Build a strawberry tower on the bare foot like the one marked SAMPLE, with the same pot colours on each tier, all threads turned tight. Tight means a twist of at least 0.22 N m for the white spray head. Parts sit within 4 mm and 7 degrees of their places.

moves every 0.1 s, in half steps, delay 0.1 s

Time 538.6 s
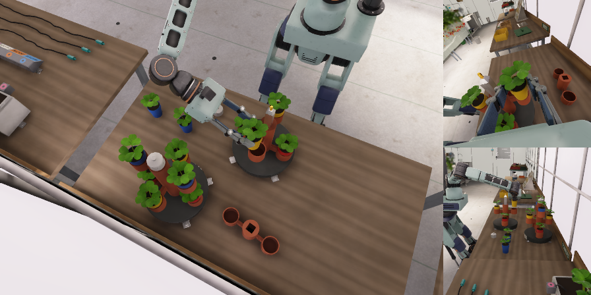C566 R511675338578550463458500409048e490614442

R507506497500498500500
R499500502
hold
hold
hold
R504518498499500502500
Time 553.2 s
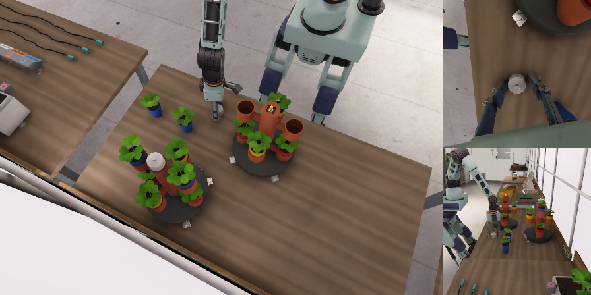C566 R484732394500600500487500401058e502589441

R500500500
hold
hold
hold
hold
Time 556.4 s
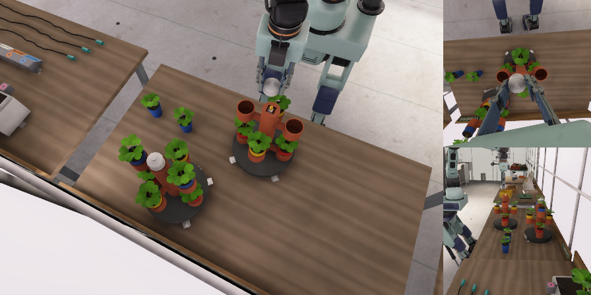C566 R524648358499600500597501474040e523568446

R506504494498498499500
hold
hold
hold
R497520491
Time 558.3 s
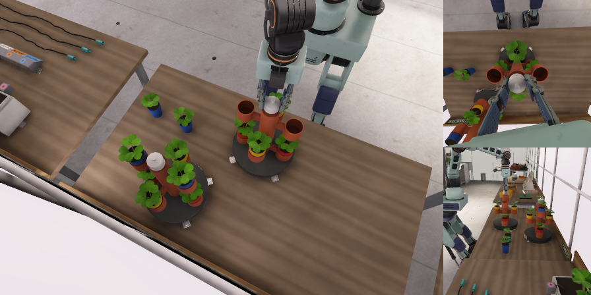C566 R524659353500600499597499476040e518572439

hold
hold
R498504499
R498508499
R498510499
R498508499500504500500
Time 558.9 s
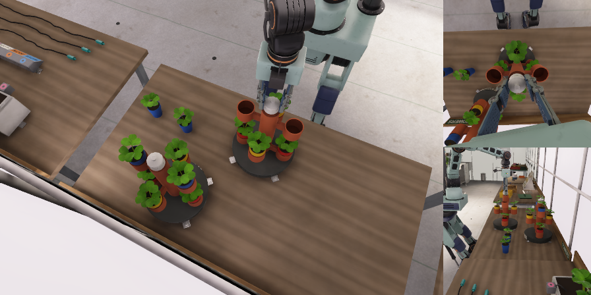C566 R524660353501600499597499476040e518572439

R498504499500526500500
R498502499500552500500
R498502499500578500500
R498502499500596500500
R498502499501604498500
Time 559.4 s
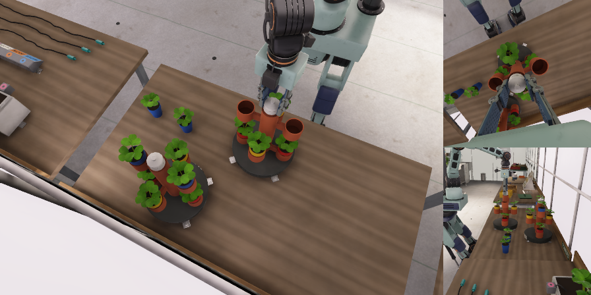C566 R524660353501600499577499436040e523568438

R498502499501604498500
R498502499500606500500
R498502499500608500500
R497502501500606500500e537484491
R497502501500606500500
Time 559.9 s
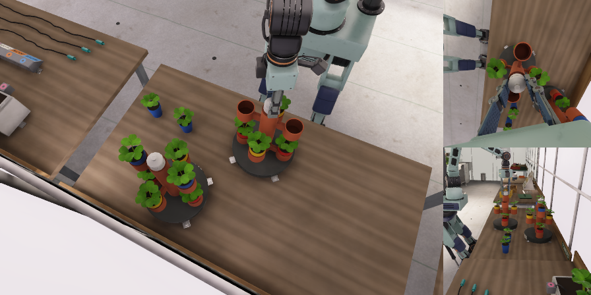C566 R524660353501600499490499400040e536561435

R497502501500604500500
R497502501501604498500
R497502501501606498500
R499502502503606499500
R499502502503606499500
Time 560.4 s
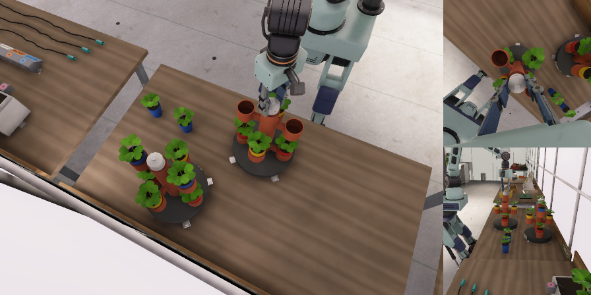C566 R524660353501600498412500453040e545558432

R499502502503604499500
R499502502501604498500e509498494
R499500502501606498500
R499500502501604498500
R500500500501604498500
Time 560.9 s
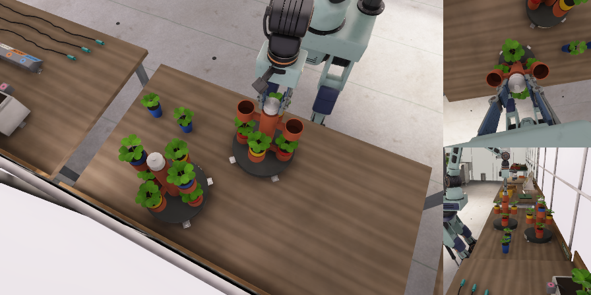C566 R524661353500600499412501547040e550556430

R500500500501604498500
R500500500499604497500
R500500500499606497500
R500500500499602497500
R500500500501604498500
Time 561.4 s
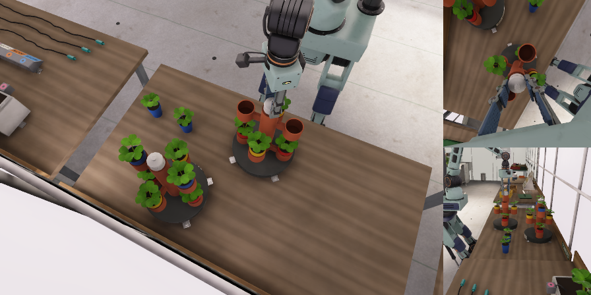C566 R524661353500600499480501598040e554556428

R500500500500604500500
R500500500500604500500
R500500500501602498500e501500498
R500500500501604498500
R500500500501602498500
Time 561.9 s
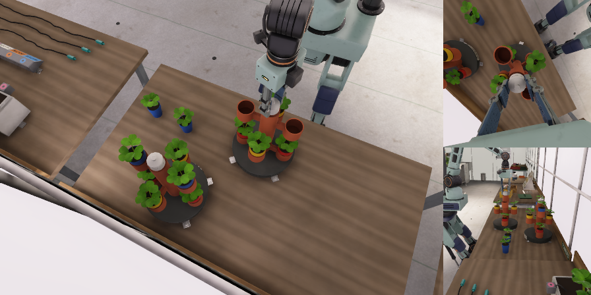C566 R524661353501600499577500563040e556555427

R500500500501604498500
R500500500501602498500
R500500500501584498500
R500500500502556497500
R498500499502530497500
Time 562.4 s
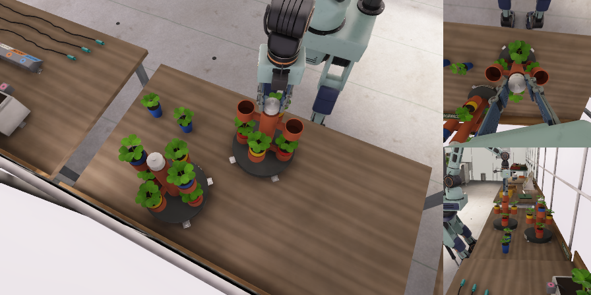C566 R524661353500600499599500483040e558555427

R498500499499510497500
hold
hold
R500500500500500500514
hold
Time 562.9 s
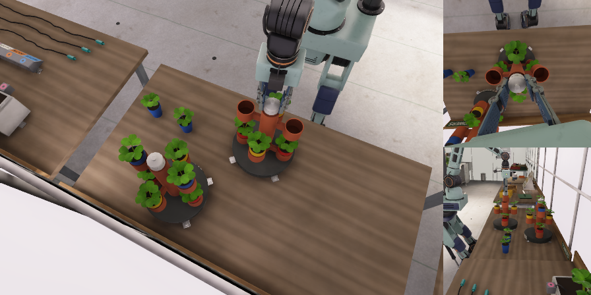C566 R524661353500600499597499474040e558555426

hold
hold
R500500500500496500500
R500500500500474500500
R500500500500450500500
